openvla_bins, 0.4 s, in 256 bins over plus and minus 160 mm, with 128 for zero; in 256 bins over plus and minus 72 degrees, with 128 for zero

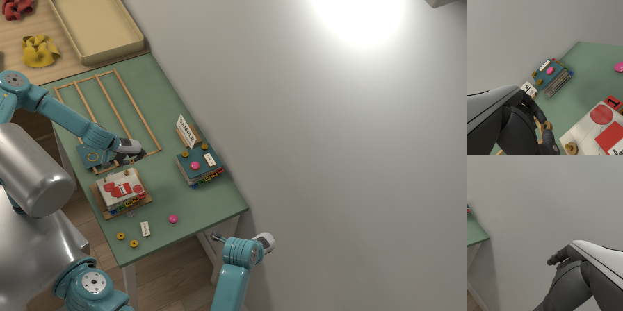R 62 276 1443, -12 55 82, 76 -48 44, 72, tips 15 -12 123, 16 106 124, 6 44 74. L -353 24 1825, -12 55 82, -88 33 -35, 5, tips 18 -32 106, 18 -60 107, 7 -44 69. Base. Camera 1665, 12 -56 -82

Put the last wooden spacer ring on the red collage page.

128 128 128 128 128 128 190 128 128 128 128 128 128 128 128 128 74 150 104 126 138 142 8 128 128 128 128 128 128 128 128 128 128 128 128
